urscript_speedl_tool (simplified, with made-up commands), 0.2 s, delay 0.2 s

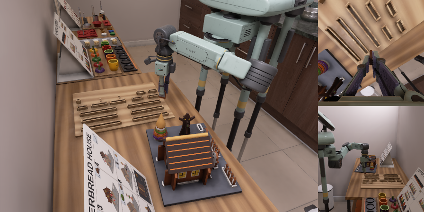R 33 520 838, 0 100 1, 34 -1 94, 7. Base. Camera 618, 2 59 81, 100 -3 0

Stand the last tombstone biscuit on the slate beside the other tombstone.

speedl(in_tool([-0.148, -0.041, 0.005, 0.01, 0.00, 0.72]), a=5)
rq_move(238)
set_base([0.000, 0.000, 0.00])
